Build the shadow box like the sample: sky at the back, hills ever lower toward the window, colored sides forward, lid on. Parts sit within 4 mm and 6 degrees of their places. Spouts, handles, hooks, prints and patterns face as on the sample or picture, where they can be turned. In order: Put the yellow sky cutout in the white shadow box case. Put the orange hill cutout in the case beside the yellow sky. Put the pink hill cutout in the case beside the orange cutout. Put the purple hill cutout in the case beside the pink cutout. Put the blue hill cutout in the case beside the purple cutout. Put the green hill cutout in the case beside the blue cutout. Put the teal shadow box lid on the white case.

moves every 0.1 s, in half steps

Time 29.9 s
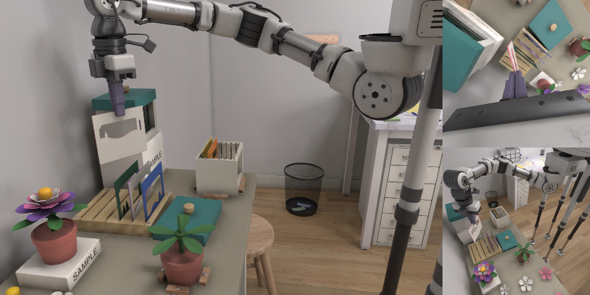C521 R446547434500600500558500418001e524503477

R591500550499614497500
R592502548499614497500e585488560
R592502548499612497500e584500557
R592502548499612497500e586510556
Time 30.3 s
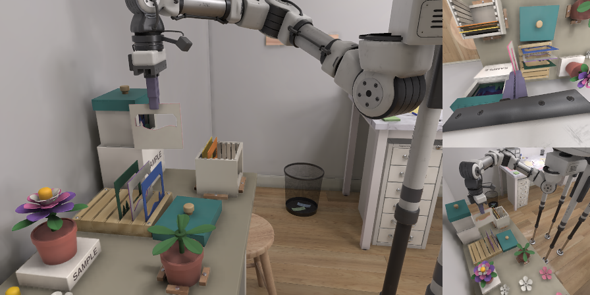C521 R464546443501600500482500402001e541500489

R592502548501614498500e590506549
R592502548501614498500e599492538
R591502547499612497500e596502534
R586502547499612497500e597500528
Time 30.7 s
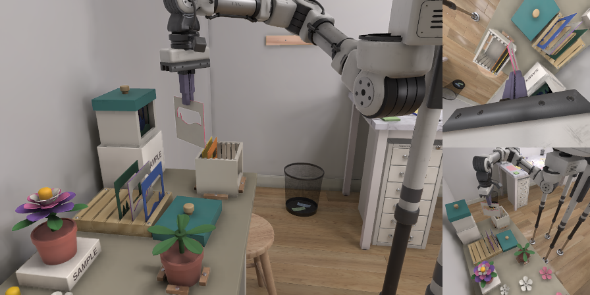C521 R483546453500600500418500443001e560499498

R576504541499610497500e583510524
R564508534501602498500e571508517
R544514524499578497500e552506510
R527516516500550500500e536498503
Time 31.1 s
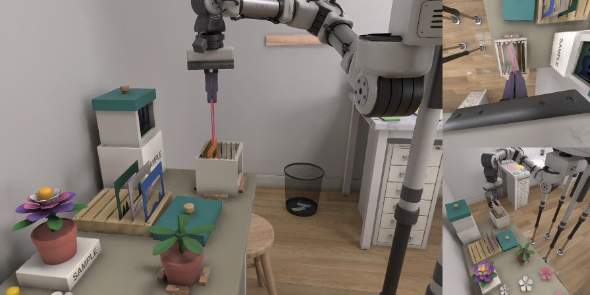C521 R496548460501600500400501508001e575501501

R512512507500524500500
hold
R500502500499502497500
hold
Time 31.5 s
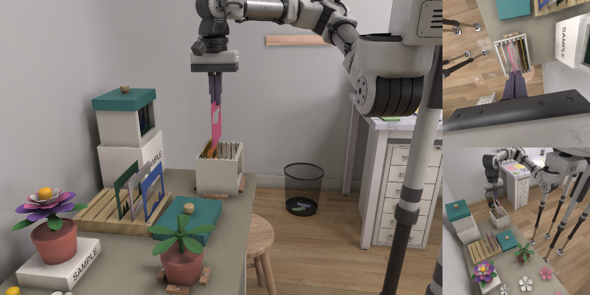C521 R498549461500600500402500519001e578500501

R500500500500500500500
R501506498
R503516499502498501500
R503526499
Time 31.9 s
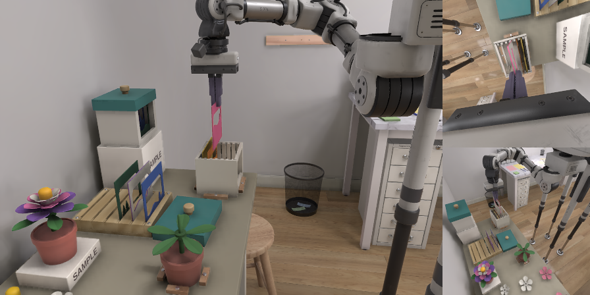C521 R498551461501600500402501519001e578501501

R501532498
R501536498
R500538500
R500548500
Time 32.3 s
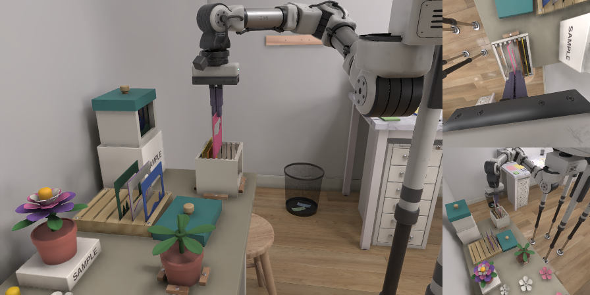C521 R498558461501600501402500519001e578503502

R500566500
R503580499
R503582499e495542513
R503570499
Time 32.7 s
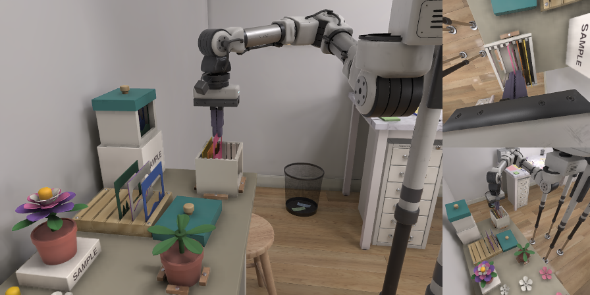C521 R498572461500600501402500519001e577510504

R502550501
R502528501500500500510
R502512501500500500507
hold
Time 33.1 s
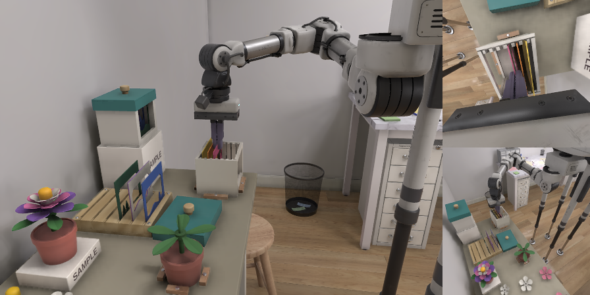C521 R497579461500600501402499519001e576513505

hold
hold
hold
hold
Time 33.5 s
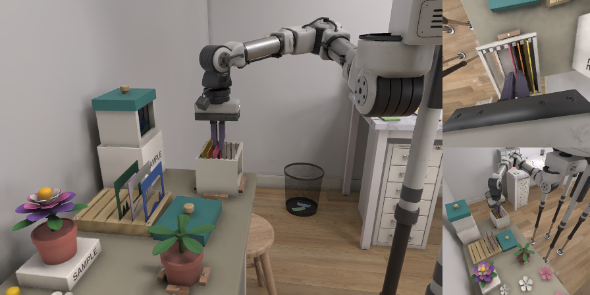C521 R498580461500600501402500519006e576513505

hold
R500500500
R500498500
R500484500
R499470497500500500514
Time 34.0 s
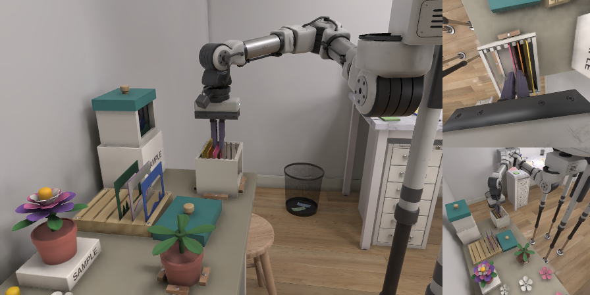C521 R498579461500600501402500519006e576513505

R491466488
R478472471
R456484446
R437494423
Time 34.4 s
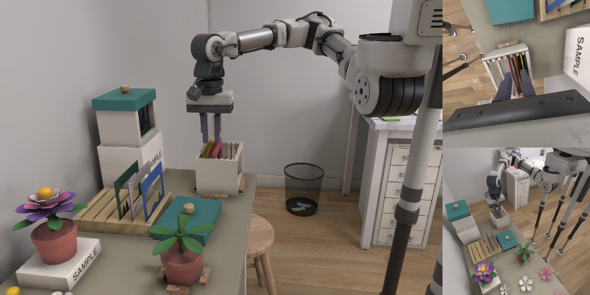C521 R492573453500600501402500519020e570509503

R419500410
R408500405
R398500409e371506444
R395500414
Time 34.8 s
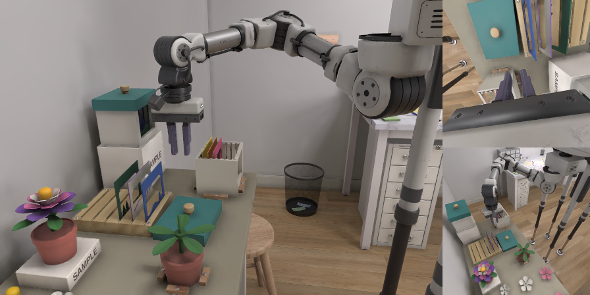C521 R473573434501600500402501519020e544508494

R396500424
R404500435
R425500453
R451500473
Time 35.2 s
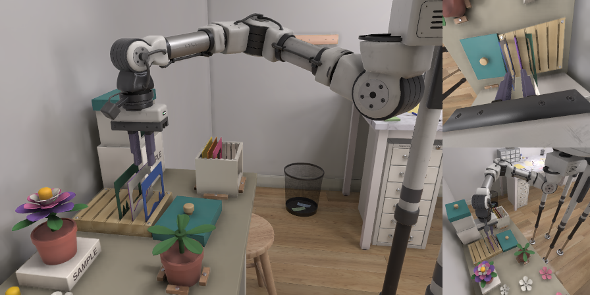C521 R456573422501600500402501519020e525510481

R476500490
hold
hold
hold
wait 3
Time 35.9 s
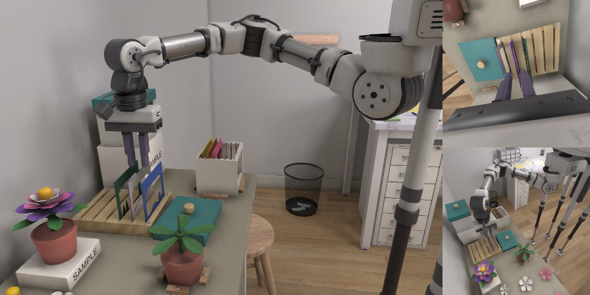C521 R454573422500600500402500519020e523511480

R501500503
hold
hold
hold
R498512499
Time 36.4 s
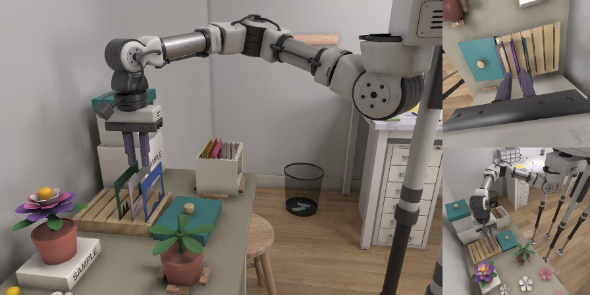C521 R454573422500600500402500519020e523511480

R498524499
R498532499
R499528497500500500480
R501518498
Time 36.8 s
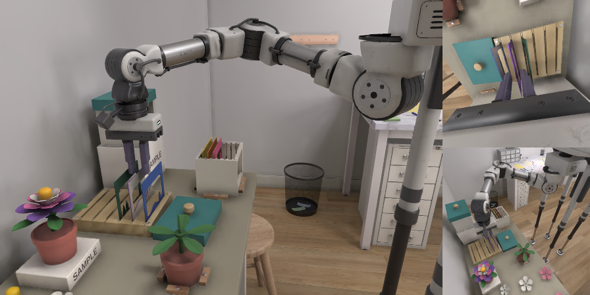C521 R454578422501600500402500519020e522513480

R500508500
hold
hold
R500500500
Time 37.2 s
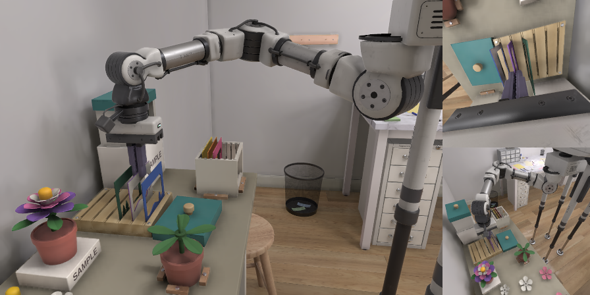C521 R454579422501600500402501519003e522513480

hold
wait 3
R500486500
R500466500
R500430500
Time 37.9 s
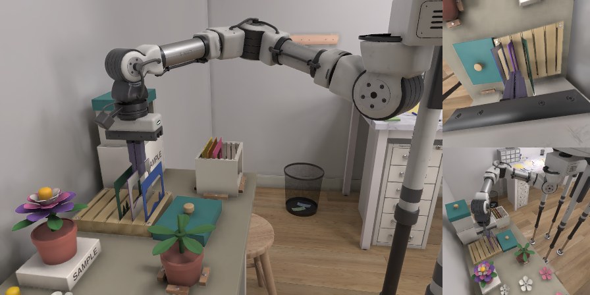C521 R454576422500600500402500519001e522512480

R501402503500496500500
R501382510500478500500
R504382521500456500500
R511400537500426500500e521484512
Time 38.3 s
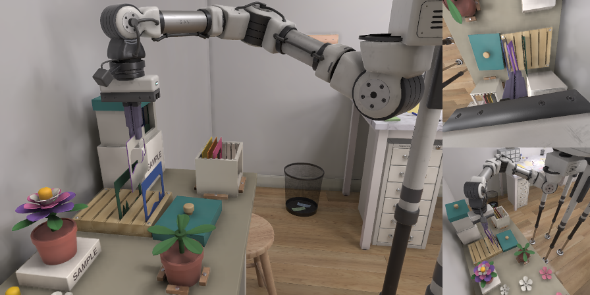C521 R454555424500600500400500504001e525503479

R520426552500402500500
R535460565500388500500
R548484571500384500500
R560498571500382500500
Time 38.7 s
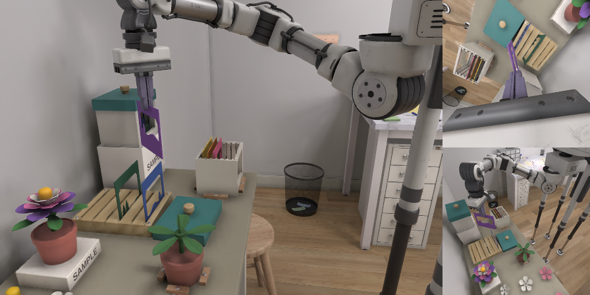C521 R461544436501600500423500436001e533505486

R566500565500382500500e569520553
R575502559500384500500e576510548
R578500553500384500500e584500543
R581500548500384500500e584504539
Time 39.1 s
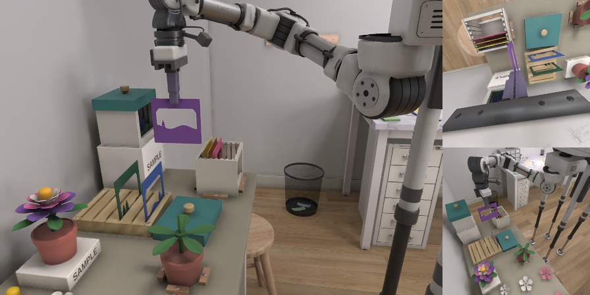C521 R475544448500600500493500400001e548508496

R582500547500382500500e590496533
R583502540500382500500e594490526
R581502537500384500500e589498523
R571510529500388500500e579502517
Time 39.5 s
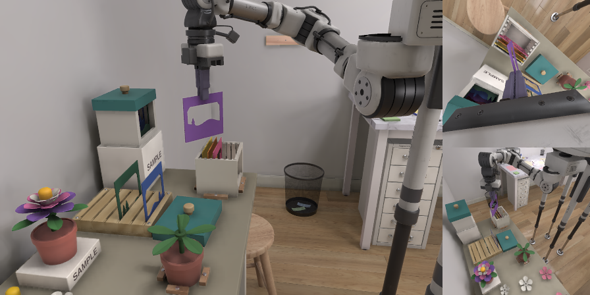C521 R492544457500600500568500427001e567507502

R558518523500394500500e561518515
R540524515501418498500e543512510
R524524510501446498500e533498503
R511516504498472499500e522490499
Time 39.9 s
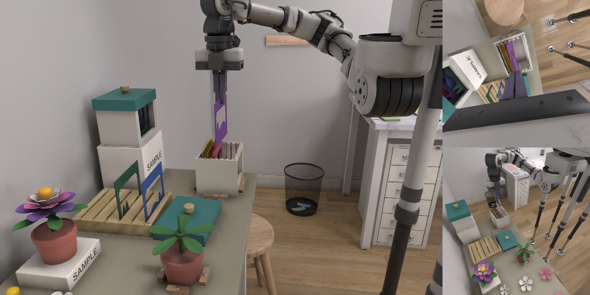C521 R501549460500600501597500477001e577509504

R504506500498490499500e507496500
hold
hold
hold
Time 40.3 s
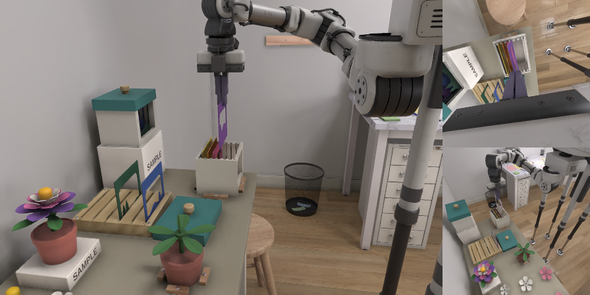C521 R501549460501600500598499481001e578508504

R497510501
R497522501
R497532501
R500534500
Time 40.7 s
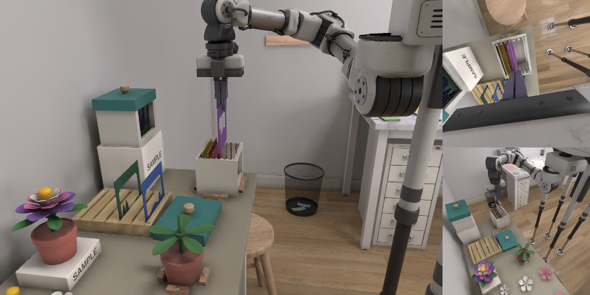C521 R501553461501600500598499481001e578510505

R500534500
R500538500
R500554500
R503572499
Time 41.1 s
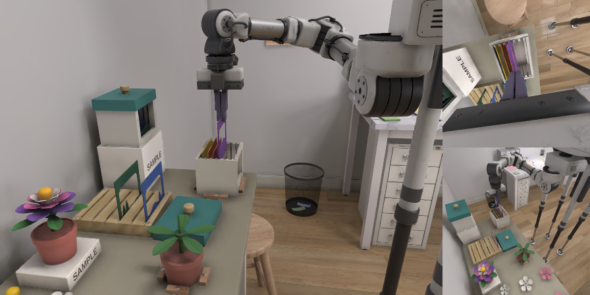C521 R501562461501600500598499481001e578514506

R503582499
R500580500
R500562500
R502540501500500500510
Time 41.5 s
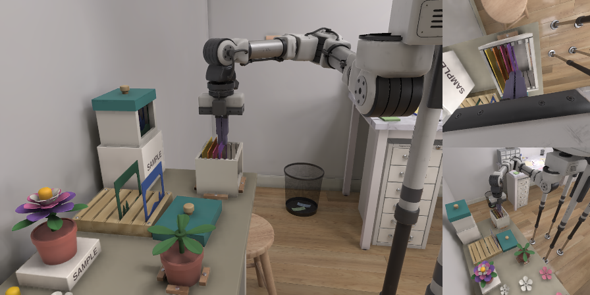C521 R501577460501600500598499481001e578522507

R502518501500500500507
R502508501
hold
hold
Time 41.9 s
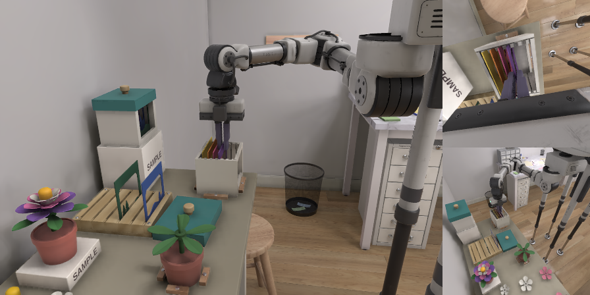C521 R501580461501600500598499481006e578523507

hold
hold
hold
R497484501
R497470498500500500514
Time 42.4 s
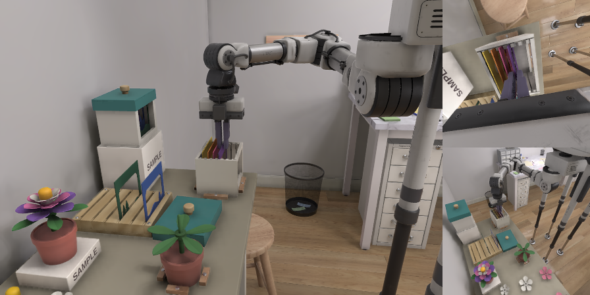C521 R501578461501600500598499481006e578522507

R491464488
R482472471
R462484447
R446494423
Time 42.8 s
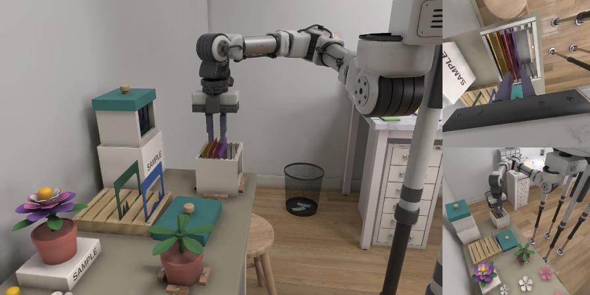C521 R496573453501600500598499481020e571519506

R429500409
R416500403
R406500404
R403500409502500501500
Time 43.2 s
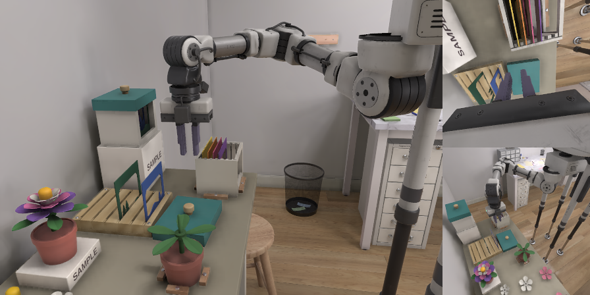C521 R478573434501600500598499481020e546516498

R405500422
R412500433
R433500453
R455500471
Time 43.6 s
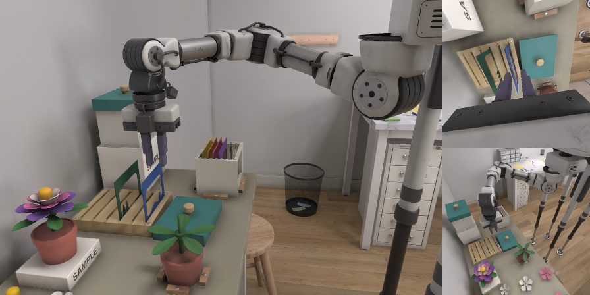C521 R463573421501600501598499481020e527516485

R478500489
hold
hold
hold
hold
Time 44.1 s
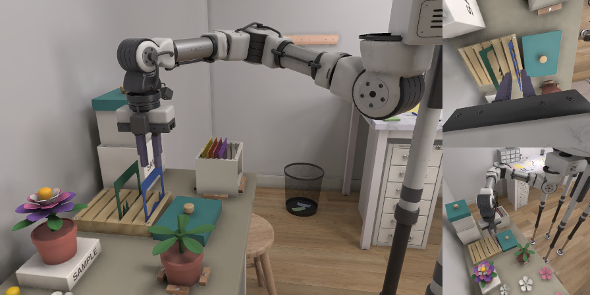C521 R461573420501600500598499481020e525516483

R499512502
R498524503499500502500
R499532502
R499528502499500502480
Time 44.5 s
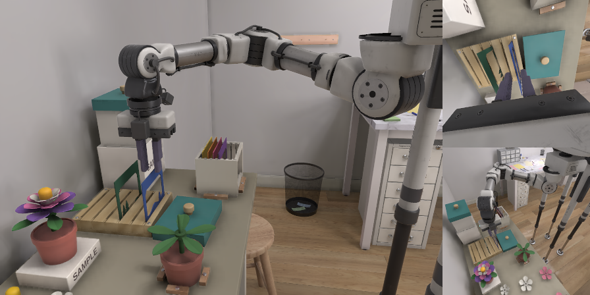C521 R461577421500600500598500481020e525518484

R500520500500500500500
hold
hold
R500500500
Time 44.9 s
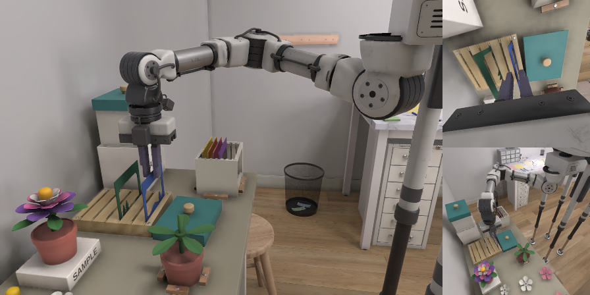C521 R461579421500600500598500481006e525519484

hold
hold
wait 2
R500486500
R500468500
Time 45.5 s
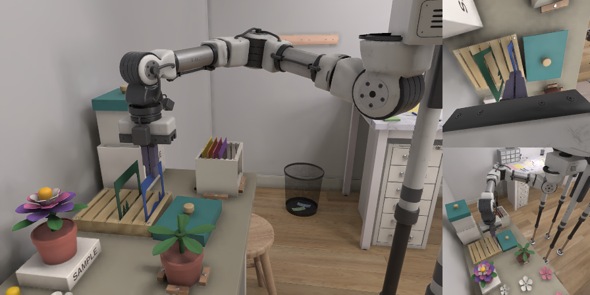C521 R461579421500600500598500481001e525519484

R502436501
R508410507
R520392521
R540392538
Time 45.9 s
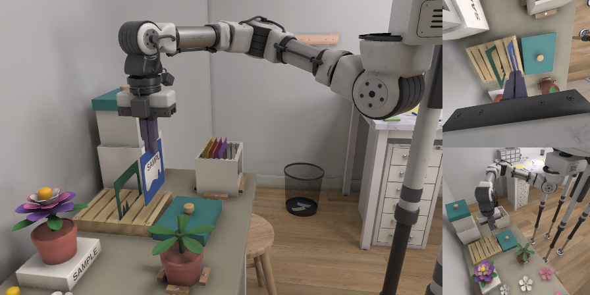C521 R462562422500600500598500481001e528511484

R564410557
R581436572
R590466579
R592488583
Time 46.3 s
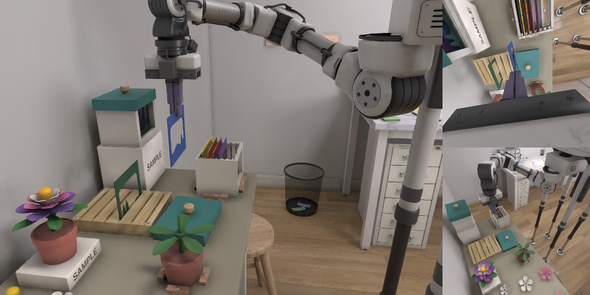C521 R477548436499600500598501481001e545505494

R596500585e611522552
R594502584e612530546
R587502577e611520533
R576504568e611494517
